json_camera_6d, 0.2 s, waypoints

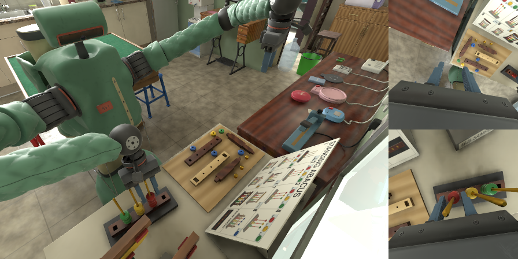R -145 210 604, 22 88 43, -81 40 -42, 37. L 268 -234 682, 0 71 70, -58 57 -58, 44. Camera 675, 0 -71 -70
{"right": {"position": [-0.145, 0.210, 0.604], "rotation": [0.543, 0.258, -0.799, -0.812, 0.405, -0.421], "gripper": 0.037}, "left": {"position": [0.268, -0.234, 0.682], "rotation": [0.814, 0.406, -0.416, -0.581, 0.570, -0.581], "gripper": 0.044}}

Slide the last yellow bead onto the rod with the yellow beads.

{"right": {"position": [-0.145, 0.206, 0.599], "rotation": [0.542, 0.259, -0.799, -0.812, 0.406, -0.419], "gripper": 0.037}, "left": {"position": [0.267, -0.234, 0.682], "rotation": [0.814, 0.406, -0.416, -0.581, 0.569, -0.581], "gripper": 0.044}}
